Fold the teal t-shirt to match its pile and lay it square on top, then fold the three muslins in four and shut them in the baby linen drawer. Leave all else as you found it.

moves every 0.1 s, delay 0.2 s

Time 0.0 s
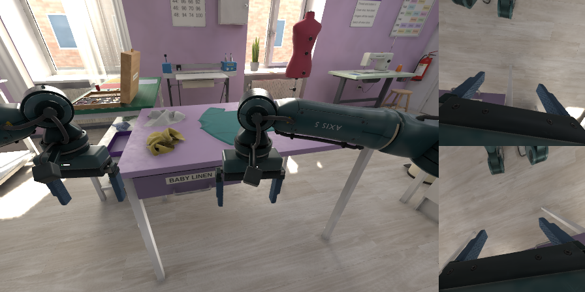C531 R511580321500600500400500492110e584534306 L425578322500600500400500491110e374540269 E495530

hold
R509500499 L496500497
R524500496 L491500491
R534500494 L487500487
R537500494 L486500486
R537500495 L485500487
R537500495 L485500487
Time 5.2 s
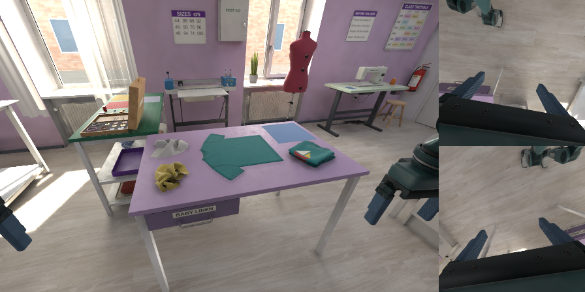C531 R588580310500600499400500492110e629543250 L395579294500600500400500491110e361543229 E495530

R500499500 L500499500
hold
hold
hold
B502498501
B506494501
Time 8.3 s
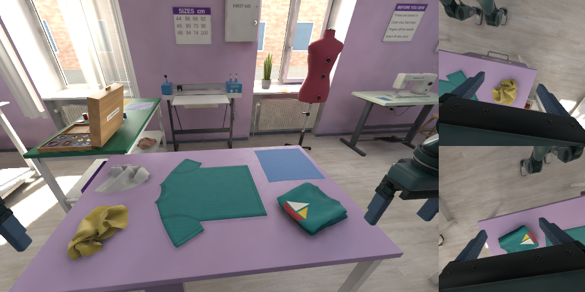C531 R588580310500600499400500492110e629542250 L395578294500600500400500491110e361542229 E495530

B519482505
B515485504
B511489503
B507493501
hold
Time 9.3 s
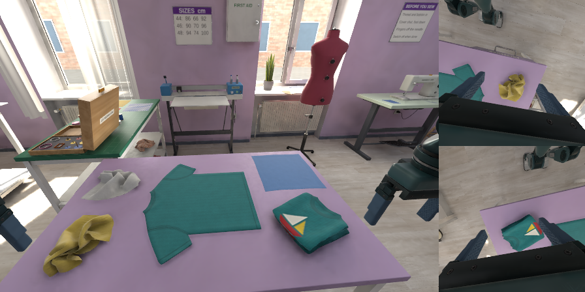C531 R588580310500600499400500492110e629542250 L395579294500600500400500491110e361542229 E495530

E502515
E507542
E513573
E516593
E516591
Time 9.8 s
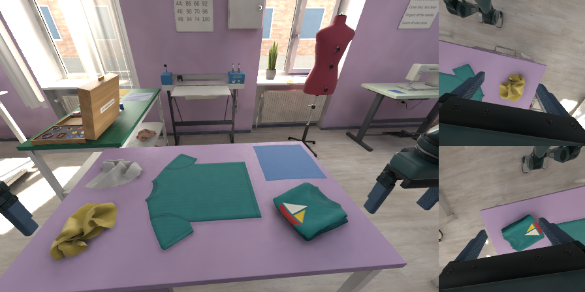C535 R589578309500600499400500493110e629540249 L396576296500600500400500492110e361540231 E496535

E511567
hold
hold
hold
hold
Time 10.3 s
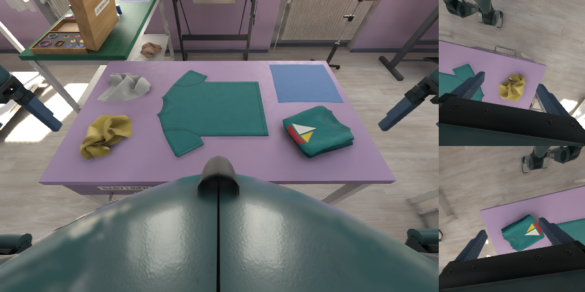C557 R594570308500600499400500500110e630532245 L401569307500600500400500499110e362532245 E500557

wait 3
B506500500
B520499500
B536498500
B546498500
B546498500
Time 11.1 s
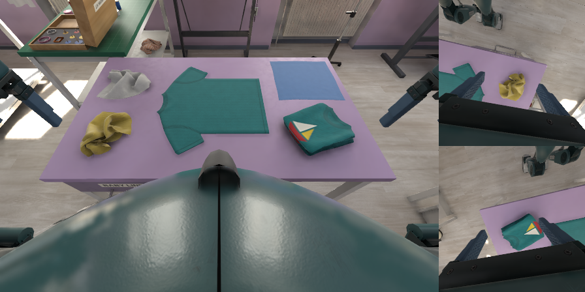C557 R594570308500600500400500500110e631532246 L401568308500600501400500499110e362532246 E500557

B536499500
B519499500
hold
hold
hold
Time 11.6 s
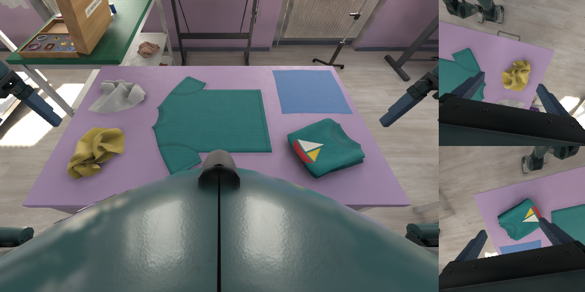C558 R594570307500600499400500500110e630532244 L401569307500600500400500499110e362532244 E500557

hold
hold
hold
hold
R500503500e500503500 L500503500e500503500
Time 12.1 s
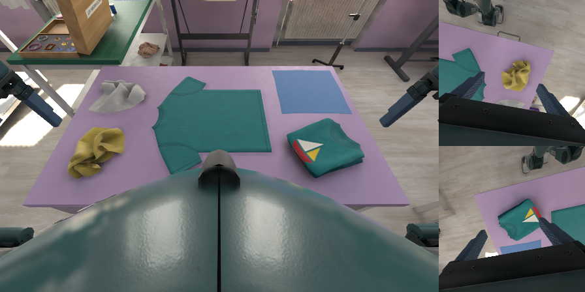C557 R594570308500600499400500500110e630532244 L401568307500600500400500499110e362532245 E500557

R500511500e500511500 L500511500e500511500
R500519500e500519500 L500519500e500519500
R500525500e500523500 L500525500e500523499
R500527500e500523499 L500527500e500523499
R500526500e500522499 L500526500e500522499
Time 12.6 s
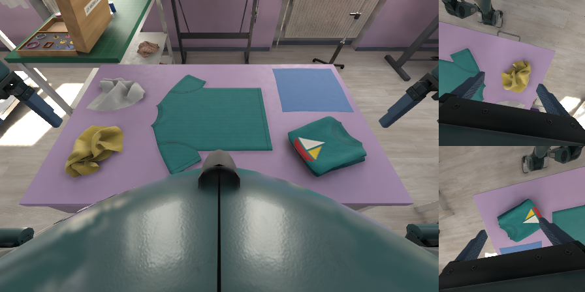C557 R594570308500600499400500500110e630532244 L401569307500600500400500499110e362532245 E500557

R500521500e500521500 L500521500e500521500
R500513500e500519502 L500513500e500519502
hold
hold
L500499500
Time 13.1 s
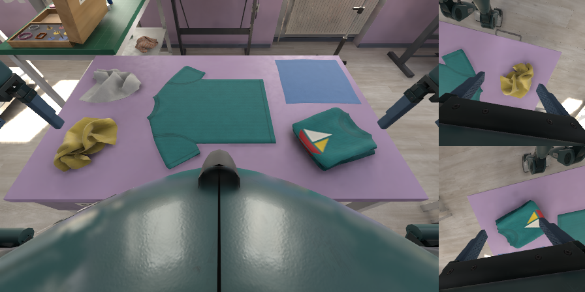C557 R594572308500600499400500500110e630533244 L401570307500600500400500499110e362533245 E500557

hold
hold
R493501504500503500460 L507503501500497500460
R485501509500506500460 L515505502500494500460
R480501512500509500460 L521506504500491500460
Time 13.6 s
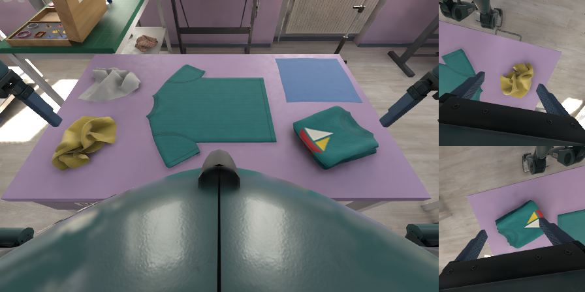C557 R594570308500600499400500500108e630532245 L401568308500600500400500498110e362532245 E500557

R479502513500510500460 L523506504500490500460
R478502513500511500460 L525507503500490500460
R476503514500511500465 L526508503500489500460
R474504515500512500500 L527509504500488500500
R474505516500513501500 L528510505500487500500
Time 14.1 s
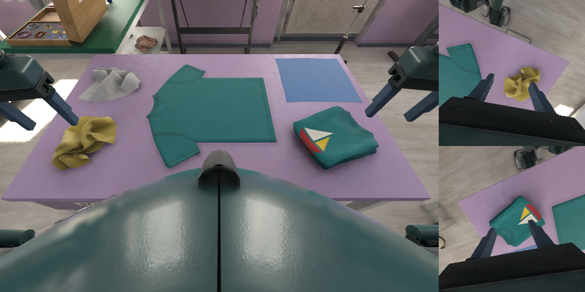C557 R583571314500600499401500517063e629531255 L413572309500600500402500482070e363532253 E500557

R473506516500514501500 L529511505500486500500
R473507516500515500500 L529511504500485499500
R473509516500515500500 L529512504500484499500
R473510516501516500500e486498525 L528513504500484500500e512501525
R474511515501517500500 L528514504500484500500
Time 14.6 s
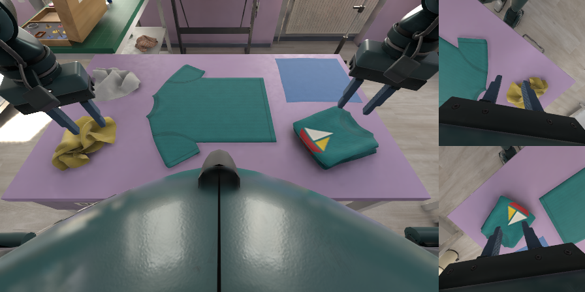C557 R571573321500600499408500538042e623532270 L426576311500600500408500461042e367534265 E500557

R474512515500517500500 L527515505501483500500
R475514514500517501500 L526516504500483500500
R477515513500517500500 L525517504500483500500
R478517512501517500500 L524517503500483499500
R479518511501517500500 L522518503500482499500
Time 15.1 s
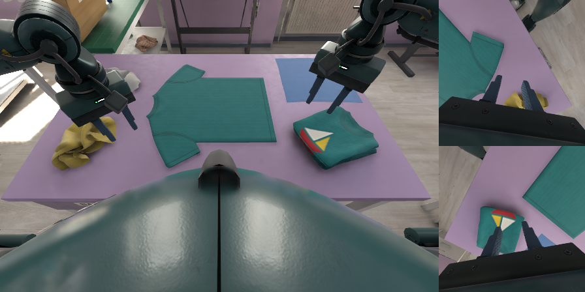C557 R556580330500600499425500566042e616532283 L442585313499600500425499433042e373535278 E500557

R480519510500517501500 L520519503500483500500
R483519510500517500500 L518518503500484500500
R484521508500517500500 L517519502501483500500
R486521507501516500500 L514519502501483500500
R488521506501515500500 L512518501500485500500
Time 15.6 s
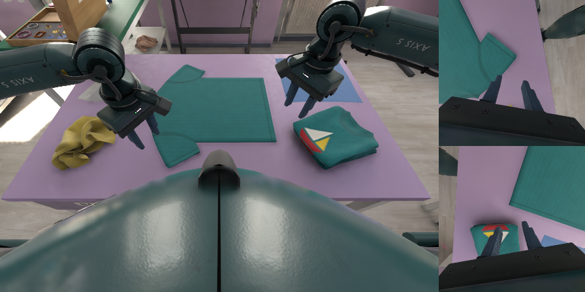C557 R546590335500600499449501586042e608536292 L452594315500600500449500414042e381540288 E500557

R489522505500515500500 L512518501500485500500
R491522504500514500500 L510519501500486500500
R492521504500514500500 L508518501500486500500e507507505
R493520502500513500500 L507517501500487499500
R494520502501512501500 L506515501501488499500
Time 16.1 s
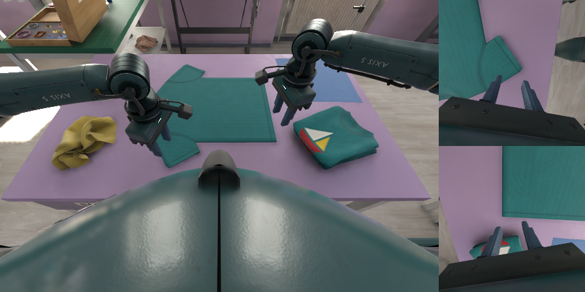C557 R540601338500600499474501597042e603541296 L459604315500600500475500403042e386546292 E500557

R496519501501511500500 L504514500500490500500
R497517501500510500500 L503513500500490500500
R497516501500509500500 L502513500500491500500
R498514501500507500500 L502511500500493500500
R499509500500504500500 L502507500500496500500
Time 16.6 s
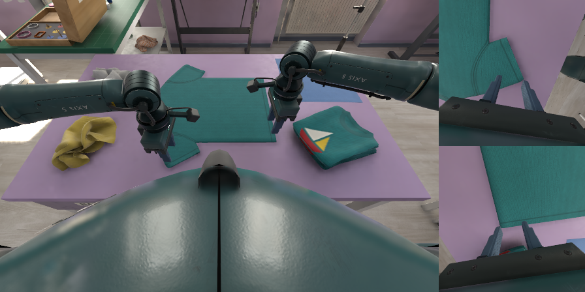C557 R537611339500600499495501600042e600546298 L461612316500600500495500400042e389550293 E500557

hold
L500500500
hold
R500500500 L499500500
R499503499 L499503501
R499507499 L498507501
R498510499 L498510501
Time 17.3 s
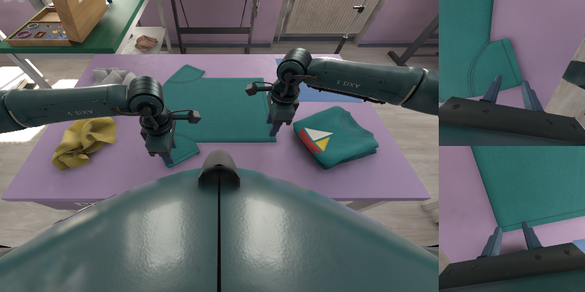C557 R537614339500600500500500600042e599548298 L461614316500600500500500400042e389552294 E500557

R498509499501500500500 L498509501
R499506499 L499505501
hold
hold
hold
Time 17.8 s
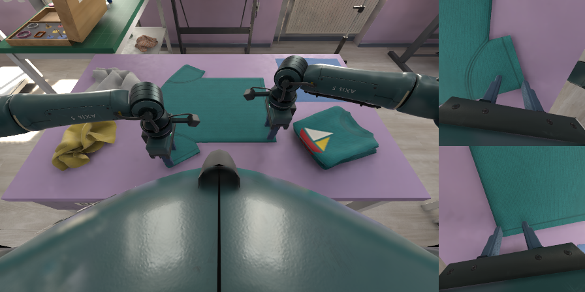C557 R536618338500600501499499600042e598550298 L461618316500600500500500400042e389553293 E500557

hold
R500501500 L500501500
R500502500 L500503500
R500504500 L500504500
R500504500 L500503500
R500503500 L500503500
R500503500 L500503500
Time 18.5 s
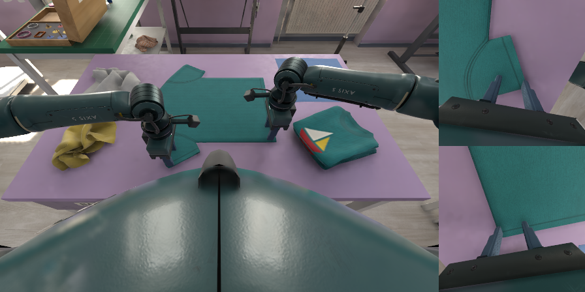C557 R536619338500600501500499600042e598550298 L461619316500600500500500400042e389554293 E500557

R500503500 L500503499
R500503500 L500503500
R500503500 L500504500
R500504500
L500503500
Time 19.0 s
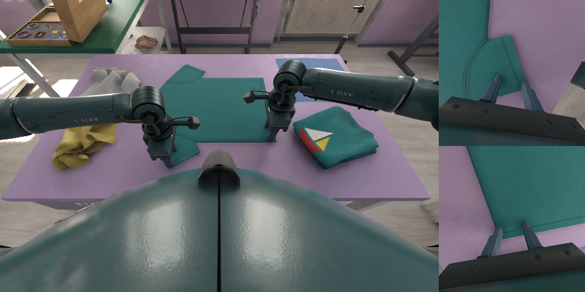C557 R536621338500600501500499600042e598551298 L461620316500600500500500400042e389554293 E500557

hold
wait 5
R500503500500500500494 L500503500500500501494
hold
hold
L499502500
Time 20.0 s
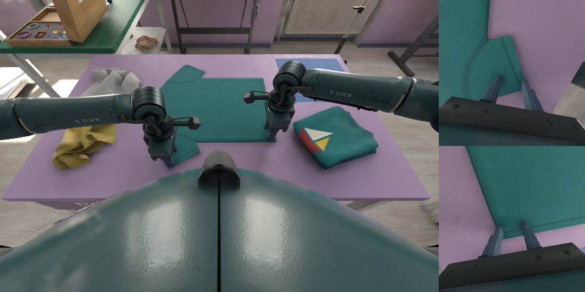C557 R536621339500600501500499600036e598551298 L461621316500600500500500400037e389554293 E500557

R500503499499500500495 L499503500500499500495
hold
hold
R500504500
R500504500500500500495 L499502501500500500495
L499503501
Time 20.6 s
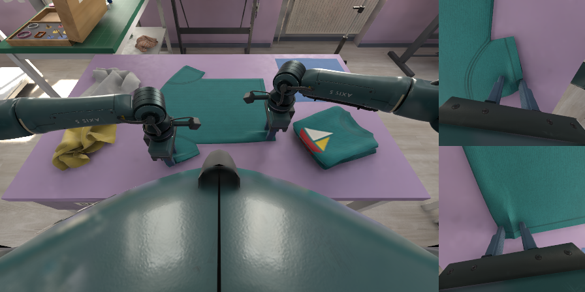C557 R536621339500600500500500600031e598551298 L461621316500600500500500400031e389554293 E500557

R501503499
hold
R500504499499500500495 L499503500500500500494
hold
hold
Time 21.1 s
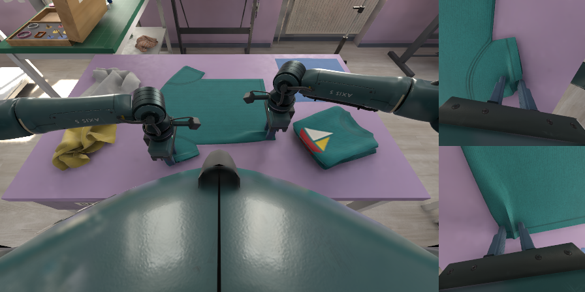C557 R536621339500600501500499600026e598551298 L461621316500600500500500400027e389554293 E500557

R501503499
R501503499500500500495 L499503500500500501495
hold
R500504499
hold
R500504499499500500495 L499503501499500500496
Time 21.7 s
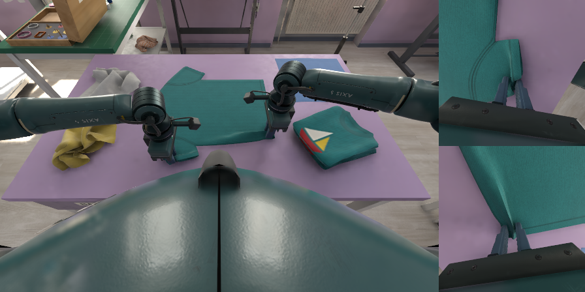C557 R536621339500600501500499600017e598551298 L461621316500600501500501400016e389554293 E500557

hold
hold
hold
R501503499499500500494 L499503500500499500494
R501504499499500500494 L499503500500499500494
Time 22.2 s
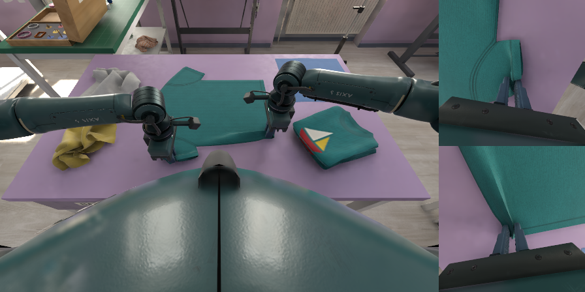C557 R536621339500600501500499600012e598551298 L461621316500600500500500400012e389554293 E500557

hold
hold
hold
hold
hold
R501503499
hold
R501504499
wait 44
R501502499 L500502500
R501500499 L500500499
R501499498 L499498499
R500497497500500499500 L499497498
R500496496 L500496496
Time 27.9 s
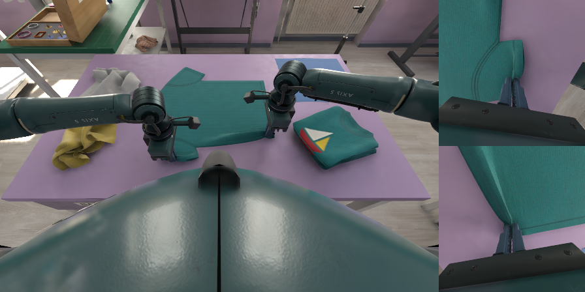C557 R536621338499600500500500600005e598551298 L461620316500600500501500400004e389554293 E500557

R500496495 L500495494
R500497493 L500496492500501501500
R500497491 L500497491
R500498488 L500497488
R500499486 L500498486
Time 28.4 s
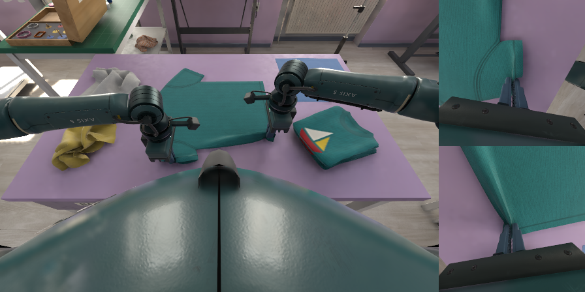C557 R536619336500600500500500600004e599550297 L461618314500600500500500400004e389554292 E500557

R500500484 L500499484
R500500483 L500499483
R501500481 L500499482
R500500480499500500500 L500500480
R500501480 L500500480
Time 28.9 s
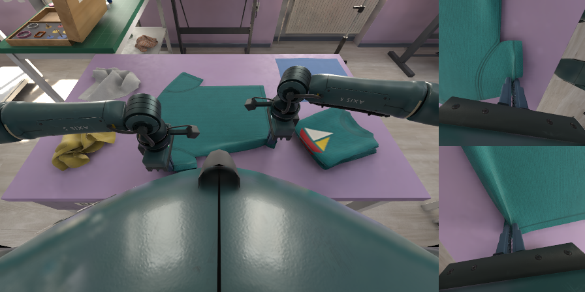C557 R536618329500600500500500600004e602550295 L461617306499600500500500400004e387554291 E500557

R500501481 L500500480
R500500481 L500500481
R500500482 L500500482
R500501484 L500500484
R500501486 L500500486
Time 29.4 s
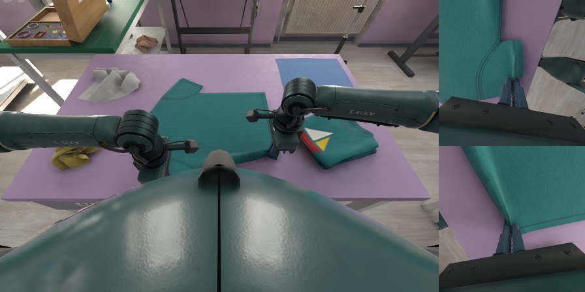C557 R536618318500600500500500600004e605551292 L461617296499600500500500400004e386555289 E500557

R500500492 L500500492
R500500497
hold
hold
R500499500498500500500 L500496500499500500500
R500498501497500500500 L500492501498500500500
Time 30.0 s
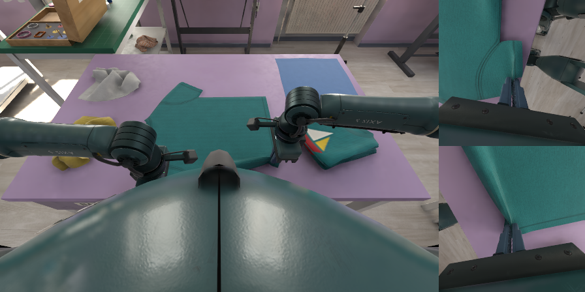C557 R536618313500600500500500600004e607551290 L461617291499600500500500400004e385556288 E500557

R500497502496500500500 L500489503497500500500
R500497501496500500500 L500488505496500500500
R500497502495500500500 L500487506496500500500
R499497502495500500500 L500487506496500500500
R499497502494500500500 L500486508495500500500
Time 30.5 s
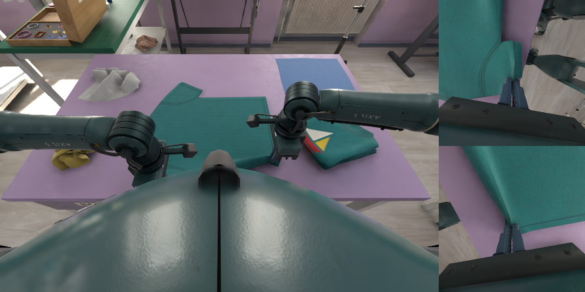C557 R536617313500600494500506600004e606551291 L461613292499600496500496400004e385554289 E500557

R500497502494500500500 L500486510495500500500
R501497503494500500500 L500487512495500500500
R500497503494500500500 L500488513494500500500
R500497503493500500500 L500488515494500500500
R500497504493500500500 L499488517494500500500
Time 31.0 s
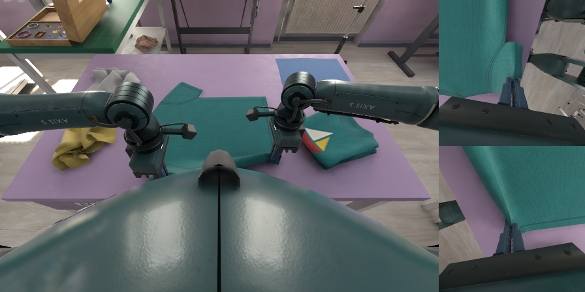C557 R536616314500599484500516599004e604550293 L461606296499599488500488401004e386551291 E500557

R500497504492500500500 L499489518494500500500
R500498504492500500500 L499491519493500500500
R500498504492500500500 L500493521494500500500e507494508
R500498505492500500500 L500493523494500500500
R500498505492500500500 L500495524493500500500
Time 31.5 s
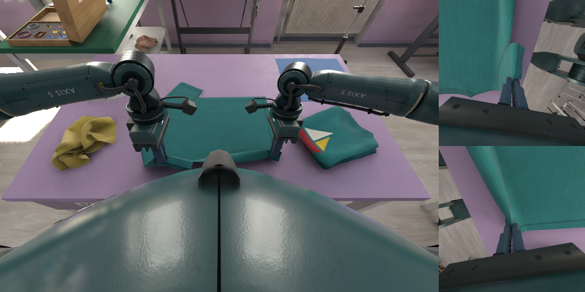C557 R536614316500596472500528596004e601551296 L460601304499597477500477403004e389548294 E500557

R500499505492500500500 L499497524493500500500
R500499505492500500500 L499499524494500500500
R500499505492500500500 L499500524494500500500
R500500505492500499500 L499502524493500499500
R500500506492500500500 L499504524493500500500
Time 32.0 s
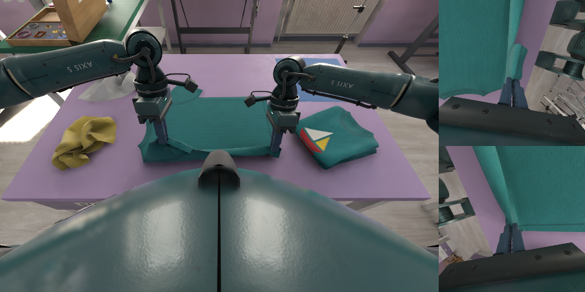C557 R536613319500591457500543591004e596551299 L460598317499594465500465406004e394546299 E500557

R499501506492500500500 L499506522494500500500e517496511
R500501505492500500500 L500507521494500500500e518493511
R500501504493500500500 L499508520494500500500e519497510
R500500504493500500500 L499510519494500500500e521501510
R500501505493500500500 L500511517495500500500e520499509
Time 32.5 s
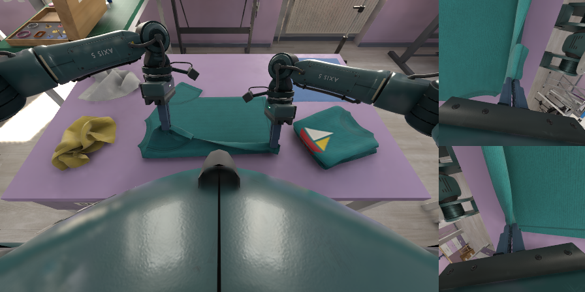C557 R536613322501583445500555583004e590553302 L460600329500588453500453412004e403546304 E500557

R499502505493500500500e487500506 L500511516495500500500e522498509
R500502504494500500500e488498506 L499512515495500500500
R500502504494500500500e488497506 L499513513495500500500
R500502503494500500500e489498505 L500514510496500500500
R500502503495500500500 L500513509496500500500
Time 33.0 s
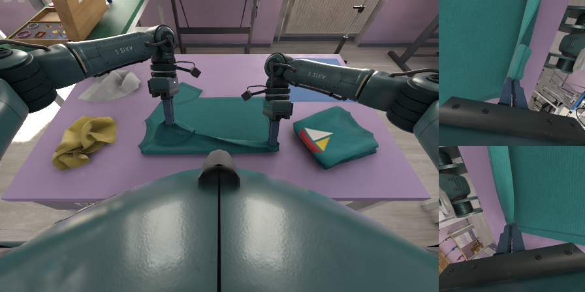C557 R536614324500576435500565576004e584554305 L459606338500583444500444417004e415546309 E500557

R500502503496500500500 L499513508496500500500
R500502503496500500500e489497505 L499512507497500500500
R500502502496500500500e489497505 L500512505497500500500
R500501502496500500500e490498504 L500511503497500500500
L500507502
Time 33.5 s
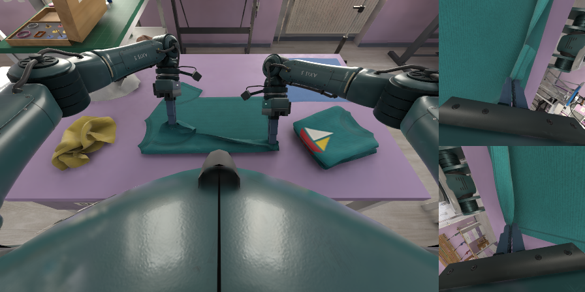C557 R536615325500569428500572569004e578553308 L459612343500578438500438422004e426550311 E500557

hold
hold
hold
R501498498500500500540 L500498498500500501540
R501496496e504492501 L500496495
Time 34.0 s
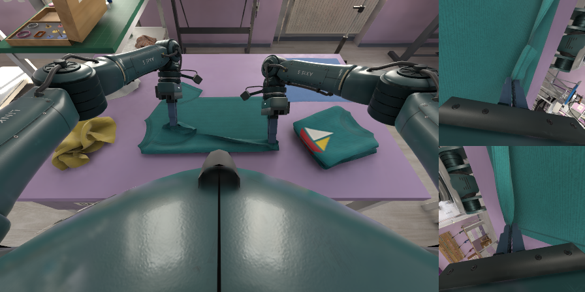C557 R536615326500567425500575567004e576553309 L459615344500577436500436423004e432552312 E500557

R500494495 L500494493500500500500
R499494495 L500494493
R500494495 L500495494
R500494496 L500495496
R500496503503500500500 L500496502502500500500
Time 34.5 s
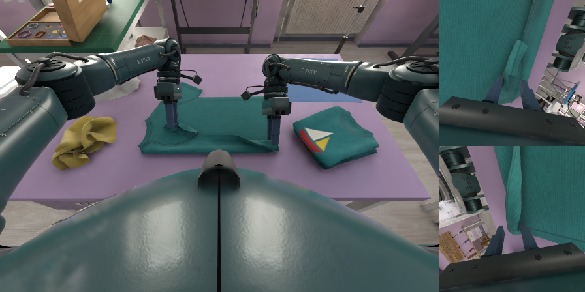C557 R536613324500567425500575567037e578550309 L459613341500577436500436423041e427552311 E500557

R500498510505500500500 L500498508504500500500
R500499516507500500500 L500499513506500500500
R500499518508500500500 L500499516507500500500
R500498520509500500500 L500498517508500500500
R500497521511500500500 L500497518509500500500
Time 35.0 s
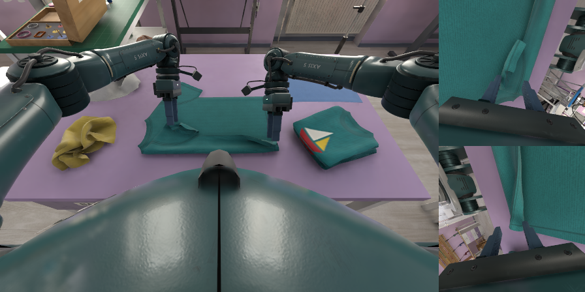C557 R536612328500572431500569572044e579548309 L459612344500581441500441419044e425550311 E500557

R500496521511500500500 L500496519510500500500
R501495521512500499500 L500496519511500500500
R500494520512500499500e502486501 L500495517511500500500
R500493519512500500500 L500493516511500500500
R500493517512500500500 L500492515511500500500
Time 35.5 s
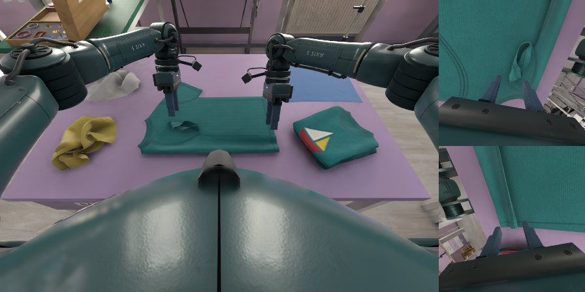C557 R536610339501584446500554584044e578544309 L459610354500590456500456410044e426546312 E500557

R500492516512500500500 L500492513511500500500
R500491514512500500500 L500492511510500500500
R500491511511500500500 L499492510509499500500
R500491509510500500500 L500492508509499500500
R500492507509500500500 L500492507508500500500
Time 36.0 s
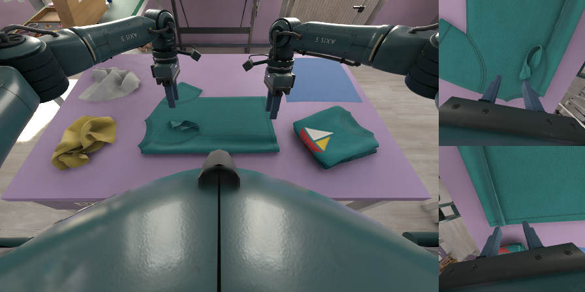C557 R536605347501594465500535594044e581537309 L459606361500596473500473404044e420542312 E500557

R500493506508500500500 L500493505507500500500
R500494505506500500500e507499497 L500494504505500500500e495497500
L500496502503500500500e496494499
R500499500501500500500
hold
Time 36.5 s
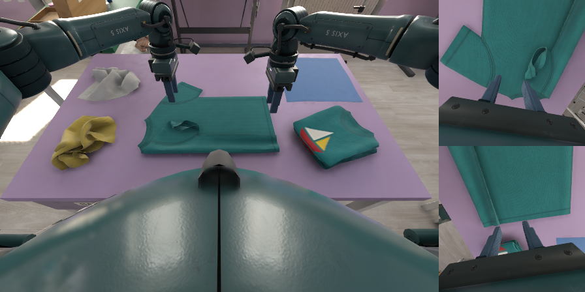C557 R536602350501598478500522598044e586534307 L459602364500599485501485401044e416539310 E500557

hold
hold
hold
L500500489500500500463
L501500479499500500500
L501501472
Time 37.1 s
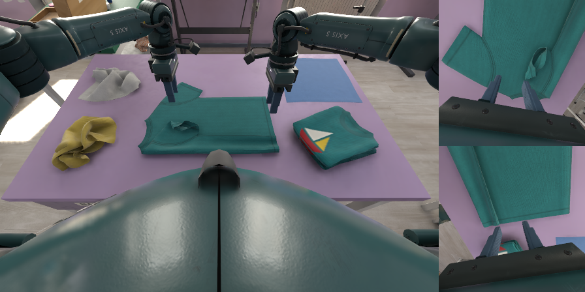C557 R536602350501598479500521598044e586534307 L459602364500599486501486401044e415538310 E500557

L501502471498500500500
L501505470
L501506470498500500500
L501508471497500500500
L502510474497500500500
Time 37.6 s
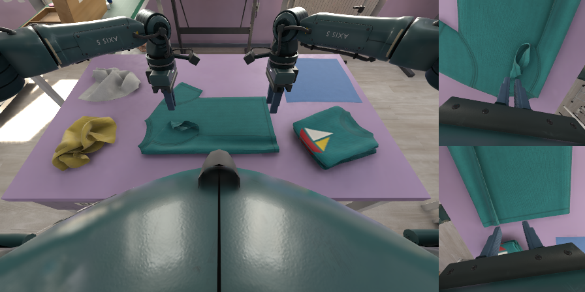C557 R536602350501598479500521598044e586534307 L459603352500599484501484401010e406538307 E500557

L502512479497500500500
L501513483497500500500
L501513487497500500500
L501514490498500500500
L501514493498500500500
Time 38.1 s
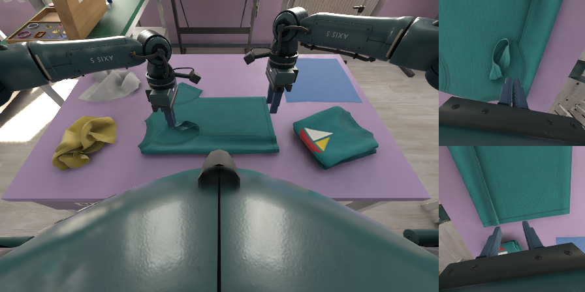C557 R536602350501598479500521598044e586534307 L460609338500598480501480402005e401541304 E500557

L500513496498500500500
L501512499498500500500
L501511500
L500509501498500500500
L499507503
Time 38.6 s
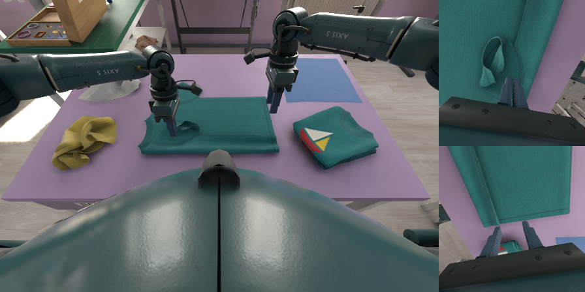C557 R536602350501598479500521598044e586534307 L461615335500597476501476403005e401545304 E500557

L500504507
L500502511
L500500514
L499500515
L500500514
